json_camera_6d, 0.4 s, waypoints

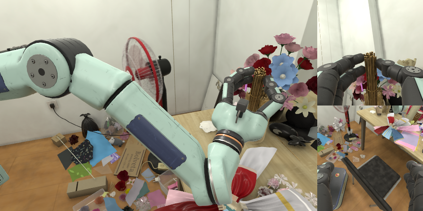R -338 327 128, 49 18 85, 83 19 -52, 152, tips 0 -92 177, 15 90 178, -15 90 178. L 244 -63 524, 52 -74 42, 83 32 -46, 21, tips 0 22 176, 15 -21 178, -15 -21 178. Camera 1346, -8 -83 -56
{"right": {"position": [-0.338, 0.327, 0.128], "rotation": [0.254, -0.966, 0.052, 0.832, 0.190, -0.522], "gripper": 0.152, "thumb": [0.000, -0.092, 0.177], "index": [0.015, 0.090, 0.178], "middle": [-0.015, 0.090, 0.178]}, "left": {"position": [0.244, -0.063, 0.524], "rotation": [-0.204, -0.589, -0.782, 0.831, 0.318, -0.457], "gripper": 0.021, "thumb": [0.000, 0.022, 0.176], "index": [0.015, -0.021, 0.178], "middle": [-0.015, -0.021, 0.178]}}

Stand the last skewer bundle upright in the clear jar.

{"right": {"position": [-0.338, 0.327, 0.128], "rotation": [0.254, -0.966, 0.052, 0.832, 0.190, -0.522], "gripper": 0.152, "thumb": [0.000, -0.092, 0.177], "index": [0.015, 0.090, 0.178], "middle": [-0.015, 0.090, 0.178]}, "left": {"position": [0.271, -0.075, 0.592], "rotation": [-0.245, -0.596, -0.765, 0.831, 0.277, -0.482], "gripper": 0.006, "thumb": [0.000, 0.004, 0.169], "index": [0.015, -0.006, 0.173], "middle": [-0.015, -0.005, 0.172]}}
